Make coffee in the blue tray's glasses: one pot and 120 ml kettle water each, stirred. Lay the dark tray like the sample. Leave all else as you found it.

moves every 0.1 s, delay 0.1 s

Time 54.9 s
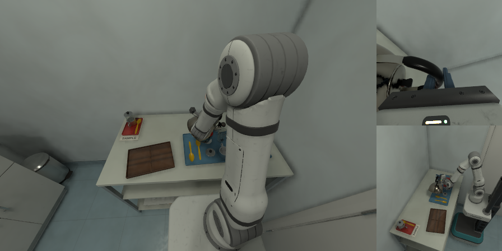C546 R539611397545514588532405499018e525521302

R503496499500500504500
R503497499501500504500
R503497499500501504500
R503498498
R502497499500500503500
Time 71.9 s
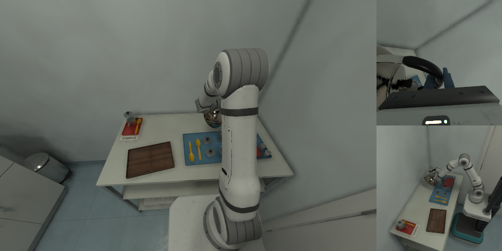C546 R571611410590519540533411470018e526530322

hold
hold
hold
hold
hold
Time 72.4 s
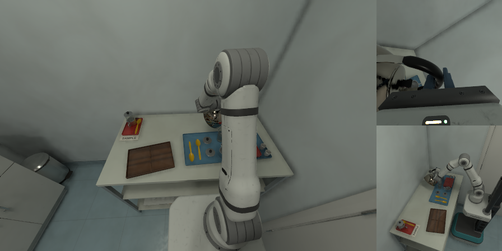C546 R571611410590519540533411469018e526530322

hold
hold
hold
hold
hold
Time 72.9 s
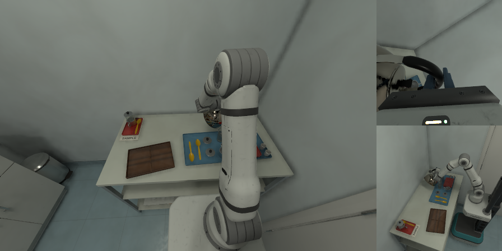C546 R571611410590519540533411469018e526530322

hold
hold
hold
hold
hold
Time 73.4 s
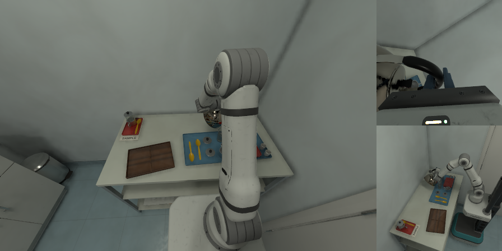C546 R571610410590519540533411469018e526530322

hold
hold
hold
hold
hold
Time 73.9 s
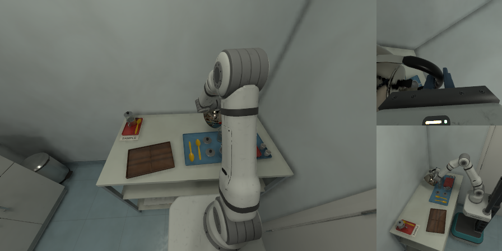C546 R571610410590519540533411469018e526530322

hold
hold
hold
hold
hold
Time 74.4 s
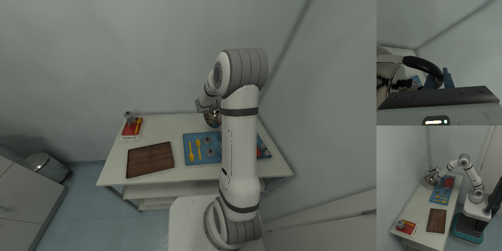C546 R571610410590519540533411469018e526530322

hold
hold
hold
hold
hold
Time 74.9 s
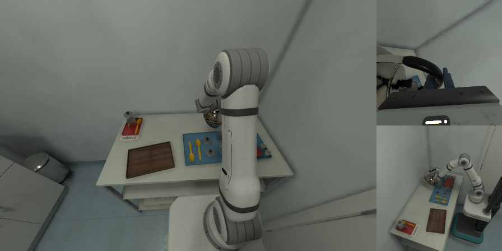C546 R571610410590519540533411469018e526530322

hold
hold
hold
hold
hold
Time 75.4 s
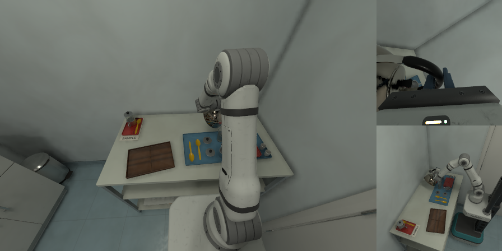C546 R571610410590519540533411469018e526530322

hold
hold
hold
hold
hold
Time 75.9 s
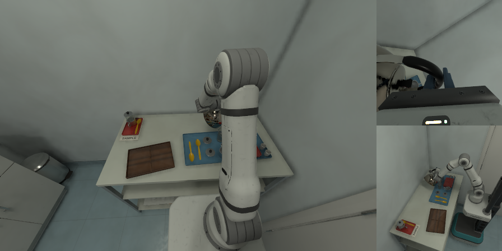C546 R571610410590519540533411469018e526530322

hold
R500498499
R500498498502500502500
hold
R500497499
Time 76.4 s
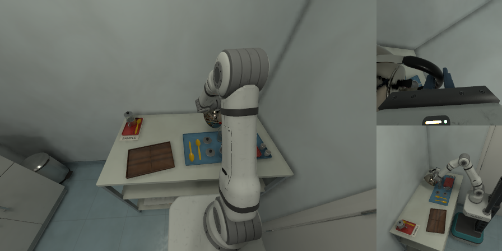C546 R571611410590519540533411469018e527530322

R500497499501500502500
hold
R500498499
hold
hold
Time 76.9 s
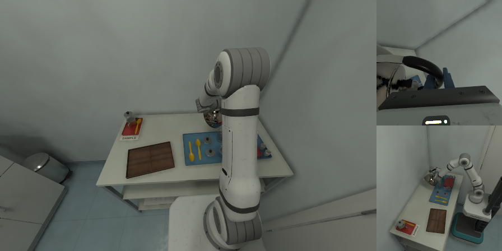C546 R571610410589520540534411469018e527530322

hold
hold
hold
hold
hold
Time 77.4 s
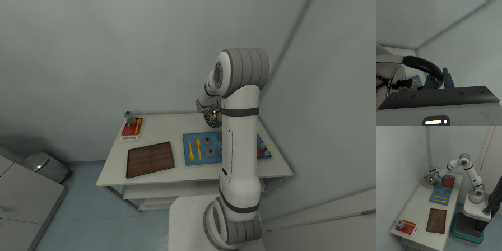C546 R571611410589520540534411469018e527530322

hold
R497498501500500500500
R495498502499500498500
R493498504498500497500
R493498504498500497500
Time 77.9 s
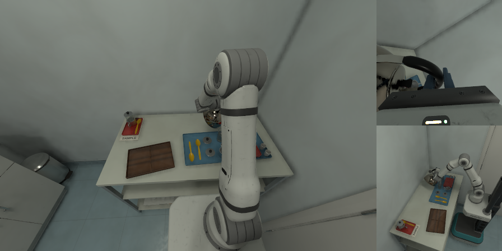C546 R570611410590519540533410470018e526531323

R492499505498500497500
R493499504498500497500
R494498504499500498500
R496498502499500499500
R497497501
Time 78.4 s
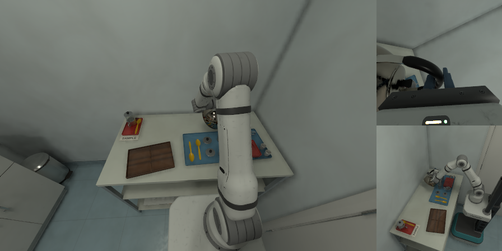C546 R567611413591514539525406476018e524534327

hold
hold
R500498498501500500500
hold
hold
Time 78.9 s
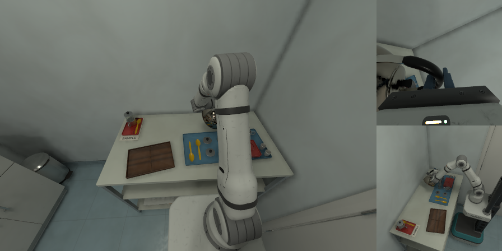C546 R566611413591514539524406477018e523534327

hold
hold
hold
hold
hold
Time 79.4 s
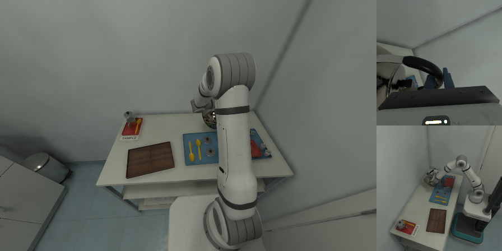C546 R566611413591513539524406477018e523534327

R499489499501499501500
R497480500501498500500
R487475499501493499500
R477480500500488497500
R470488500500485497500
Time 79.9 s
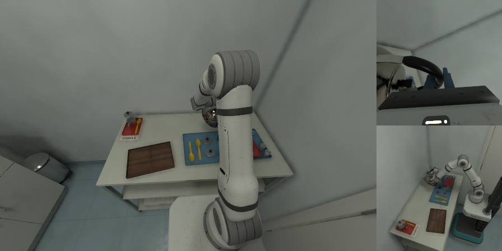C546 R564605414590513543523405478018e523531323

R468495501500485496500
R468500501499485496500
R468502501499485496500
R469503500499484496500
R469503500499484496500
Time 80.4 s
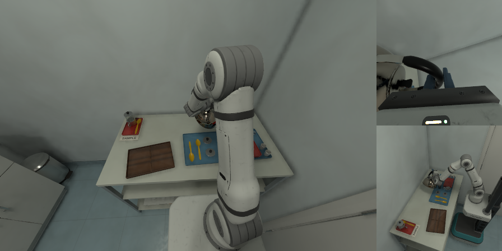C546 R550603414577508563521403486018e520528317

R468503500499484496500
R467502500500485496500
R467502500500485495500
R468502500500484495500
R468503499500484495500
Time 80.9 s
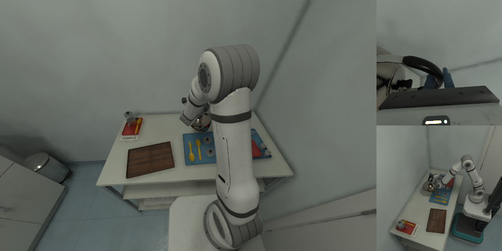C546 R531606415555503584516402493018e517527315

R468503499501484496500
R467503499501484495500
R467502499501484495500
R467502499501485495500
R467502498502485496500
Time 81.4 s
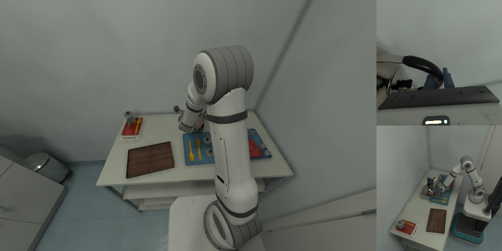C546 R514609415528499596510401496018e515528315

R467503498502484495500
R467502498502484495500
R467502498502484495500
R467503498503484495500
R467503498503485495500
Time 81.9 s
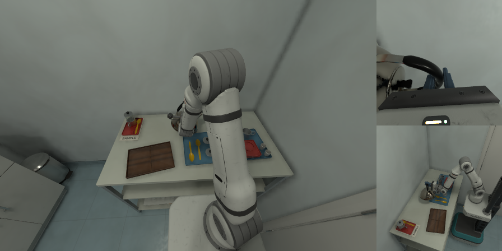C546 R496611415500495600504400495018e512530318

R467502497504485496500
R467502497504484496500
R467501497504484496500
R468501497504484496500
R468502496504485496500
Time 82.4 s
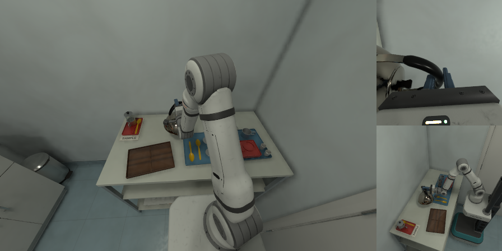C546 R479614414471490595500401489018e510534323

R468502496505485496500
R467502496505484496500
R467502496505484497500
R468501496505485497500
R468501495506485497500
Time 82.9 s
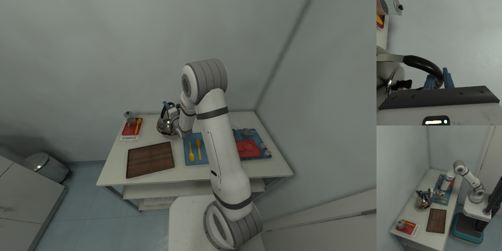C546 R461617412445486582499402483018e508539328

R469501495506484497500
R469502495506484498500
R469503496506485498500
R468506495507485498500
R470509495507485498500
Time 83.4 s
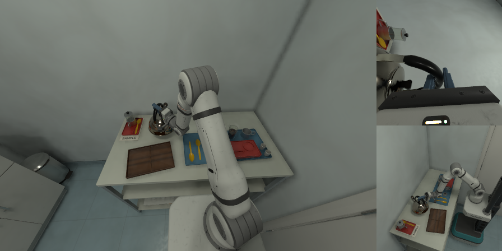C546 R444619409424482562502403475018e505545335

R475517496505488498500
R482523497504491499500
R491521498
R497514500
R501507500502500499500
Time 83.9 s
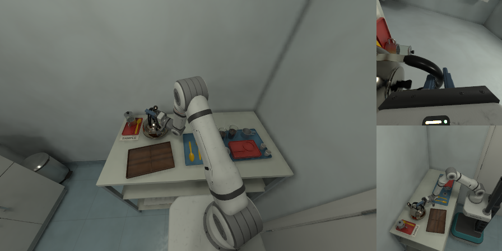C546 R433628408413480545507405470018e501557343

R501505499
R501504500
R500504500
hold
hold
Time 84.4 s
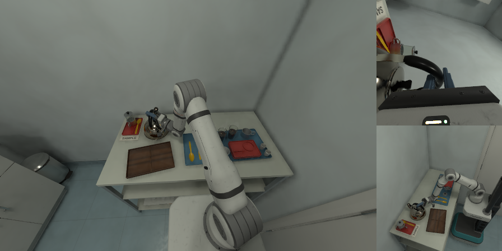C546 R433633408413480544506405469018e500559345

hold
hold
hold
hold
R500499500501500501500
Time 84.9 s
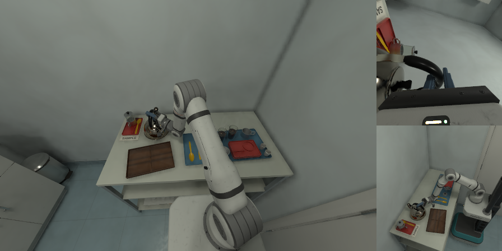C546 R433633408413480544506405469018e500559345

hold
hold
hold
hold
R500498500
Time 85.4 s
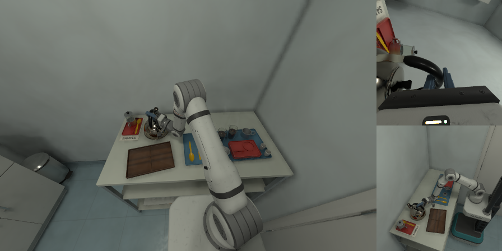C546 R433633408413480545506405469018e500559345

hold
hold
hold
R500500500500500500528
hold
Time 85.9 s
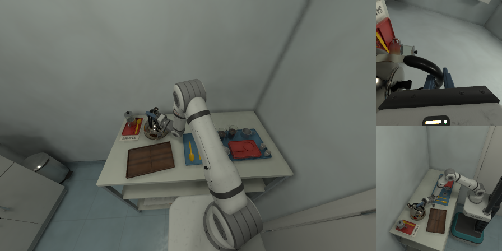C546 R433633408413480545506405469018e500559345

hold
hold
hold
hold
hold
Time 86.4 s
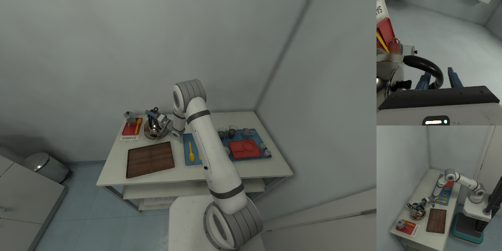C546 R433633408413480545506405469043e500559345

hold
hold
hold
hold
hold
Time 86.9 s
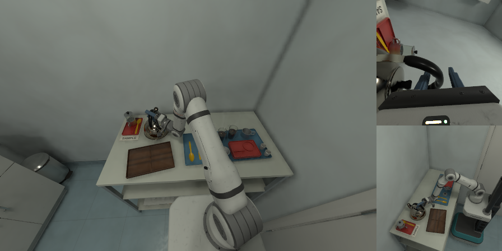C546 R433633408413480545506405469046e500559345

R500500500500500499500
hold
hold
hold
hold
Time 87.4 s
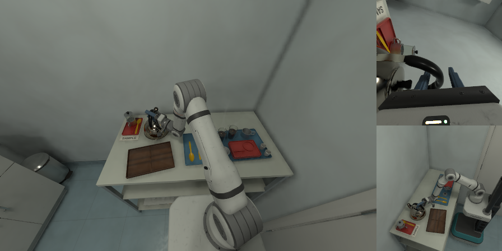C546 R433633408413481545505405469046e500559345

hold
hold
hold
hold
hold
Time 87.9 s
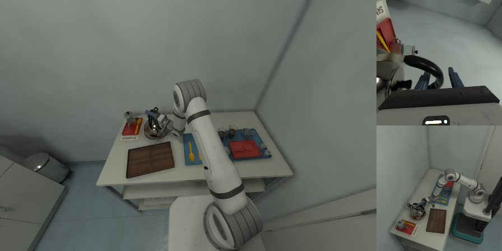C546 R433633408413480545505405469046e500559345

hold
hold
hold
hold
hold
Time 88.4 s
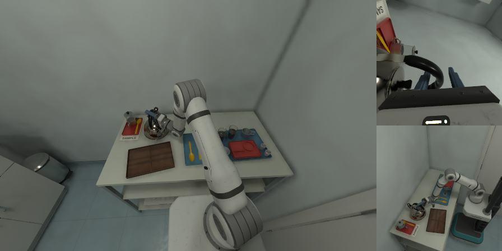C546 R433633408413480545505405469046e500559345

hold
hold
hold
hold
R508504496
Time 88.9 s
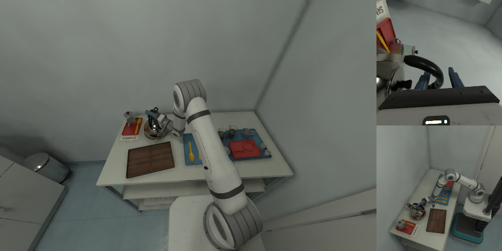C546 R433633408413480545505405469046e500559345

R518508491
R531510485
R538509482500500499500
R533505488500503494500
R522501498500506489500
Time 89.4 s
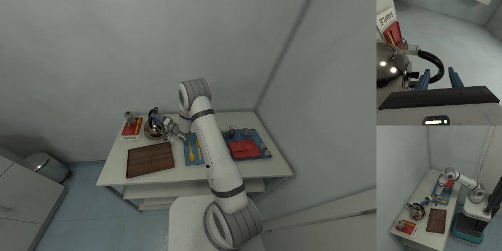C546 R444637403413481545504405469046e505559347

R511498506501508485500
R507499510501509483500
R506499513500509482500
R506500513499509482500
R507501513499508482500
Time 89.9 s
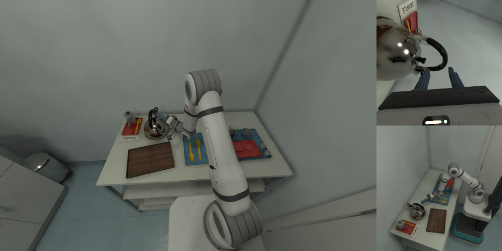C546 R451637405418503556476408469046e510548339

R508502513498508482460
R509503514498508482460
R510503514497508481460
R509504515496507481500
R508503515496507482464
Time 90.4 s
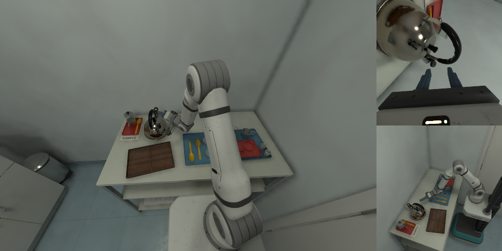C546 R455638412430527566447418477041e511539330

R507504516495507482500
R506504517494506482500
R503503517493505482500
R500502517492504482500
R497501517491502482500
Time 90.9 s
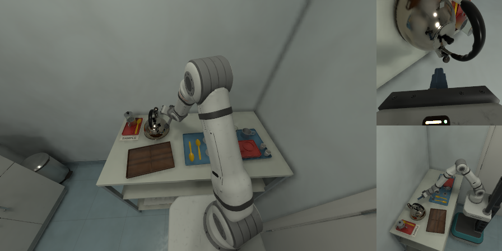C546 R458640421453555569420441492000e510535325

R495501518492501482500
R495500517493501484500
R494499515494500487500
R493497515494500488500
R489497518492501487500
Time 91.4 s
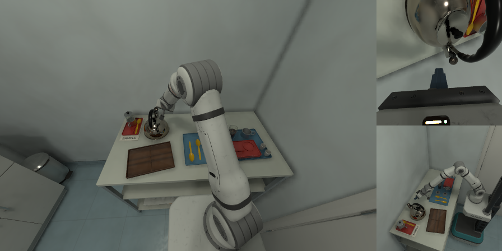C546 R456640430473575561406466500000e505539327

R484497522490501486500
R478497523487501486500
R475497521485500487500
R474497516486499489500
R476499512487498492500
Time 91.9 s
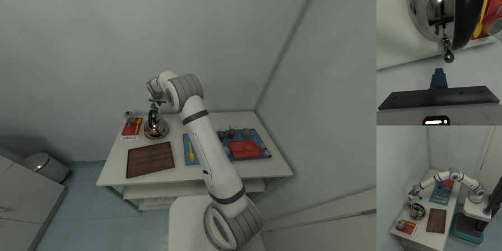C546 R447639440493590544401490505000e494554338

R483499507490498495500
R490500504493499497500
hold
hold
hold
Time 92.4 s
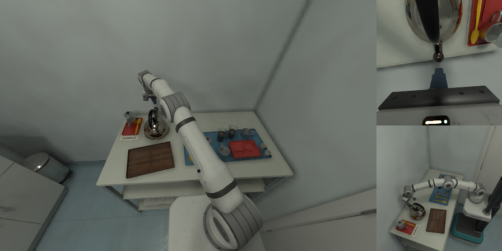C546 R439639444501596529400500503000e486573347

hold
R500500500
hold
hold
R498505497500497500500
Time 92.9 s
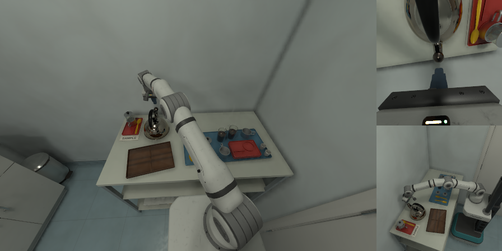C546 R439639444501596529400500504000e487573347

R496511494500494500500
R496515495500494500500
R497517499500496500500
R498519504
R499517508
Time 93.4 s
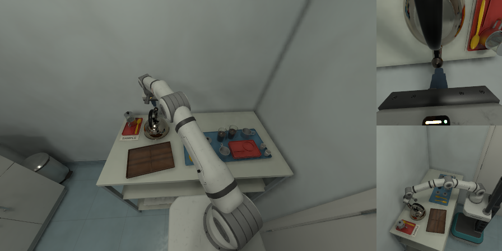C546 R438645442499596529400500496000e486572347

R499515507
R499514505
hold
hold
R500499500
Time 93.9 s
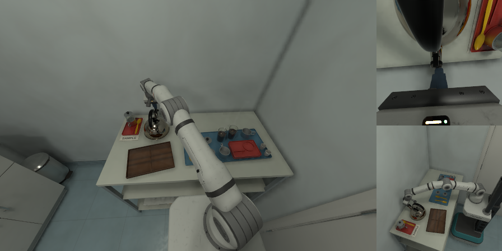C546 R437652445499596529400500496000e485579349

hold
hold
hold
hold
R500501500
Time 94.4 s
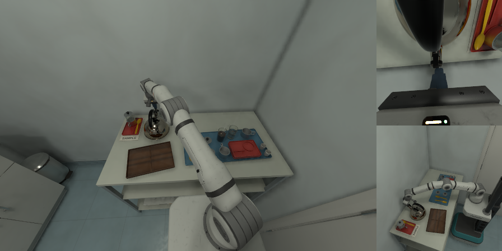C546 R437652445498596529400500496000e485579349

R500502500
R500503500
R500503500
R500503500
R500503500
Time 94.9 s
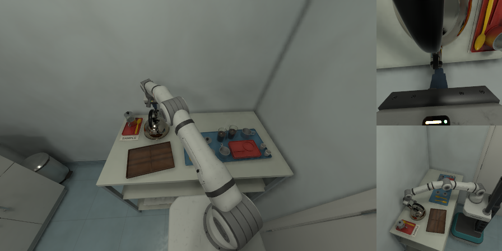C546 R437653445498596529400500496000e485579349

R501504499
R501504499
hold
R500504499
hold
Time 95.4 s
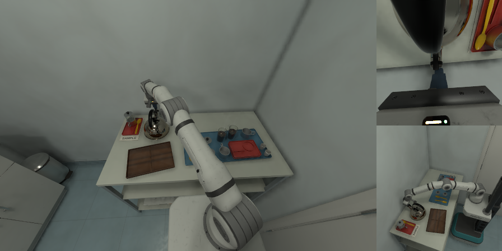C546 R437653446498595530400499496000e485579349

hold
hold
hold
hold
hold
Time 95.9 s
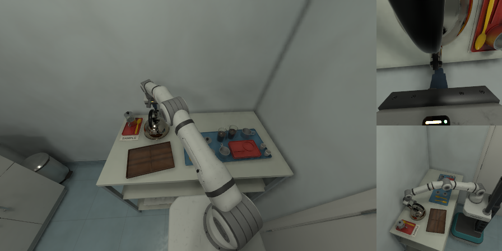C546 R437653446498595530400499496000e485579349

hold
hold
hold
R501504498
R501505498
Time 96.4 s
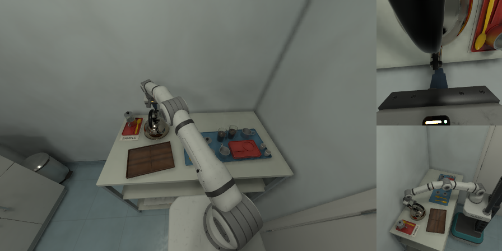C546 R437653446498595530400499496000e485579349

R501506498
hold
R500506498
R500502499
hold
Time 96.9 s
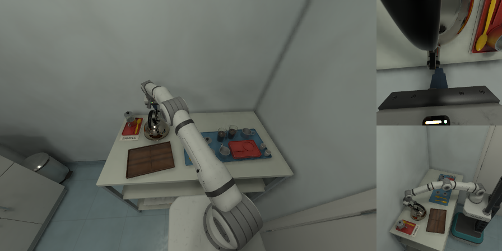C546 R438655446498596529400500496000e485580349

hold
hold
hold
hold
hold
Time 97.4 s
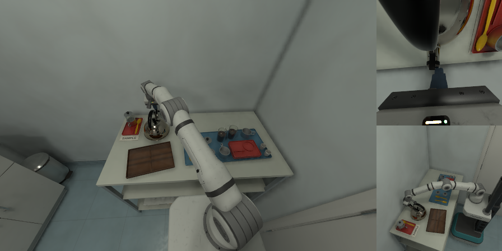C546 R437655446498596529400500496000e485580349

hold
hold
R500501499
hold
R500502499
